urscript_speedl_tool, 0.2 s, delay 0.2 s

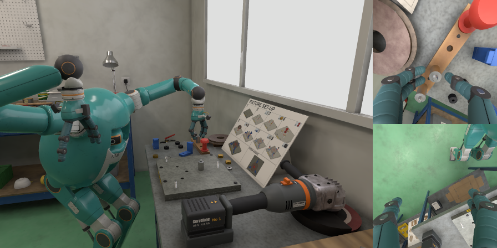R -326 248 667, 0 100 0, 26 0 97, 126, tips 0 -75 146, 12 74 147, -12 74 147. L 59 396 1212, 0 100 0, -74 0 -68, 37, tips 0 28 145, 12 -26 147, -12 -27 146. Base. Camera 455, 0 26 97, 100 1 0

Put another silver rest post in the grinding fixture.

speedl(in_tool([0.000, 0.000, 0.000, 0.00, 0.00, 0.00]), a=5) # right
rq_move(0) # right
set_thumb([0.000, 0.000, 0.000]) # right
set_index([0.000, 0.000, 0.000]) # right
set_middle([0.000, 0.000, 0.000]) # right
speedl(in_tool([-0.001, -0.002, 0.001, 0.00, 0.00, 0.00]), a=5) # left
rq_move(188) # left
set_thumb([0.000, -0.016, 0.000]) # left
set_index([0.000, 0.021, 0.000]) # left
set_middle([0.000, 0.021, 0.000]) # left
set_base([0.000, 0.000, 0.00])
